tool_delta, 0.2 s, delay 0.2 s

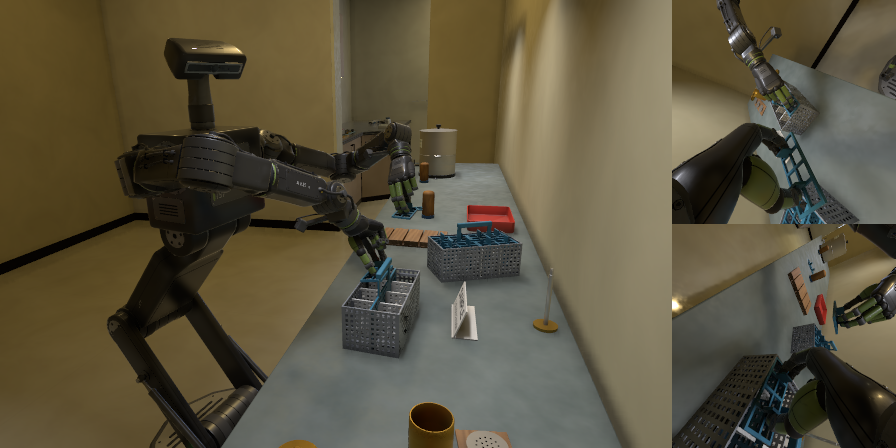R 85 406 997, 43 87 -22, 34 7 94, 53, tips 14 12 124, 23 80 126, 6 80 125, -10 43 56, -22 42 51. L 189 320 1225, 31 94 -13, 36 0 93, 54, tips 15 -13 125, 23 -81 126, 6 -81 125, -11 -43 56, -22 -42 51. Base. Camera 530, -1 29 96, 100 3 0

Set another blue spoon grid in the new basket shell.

R502501510496514502486t501523496i499489499m500489498r500499500l501500501 L500500500500500500485t502478497i499512499m499511498r500500500l500500500 B500500500
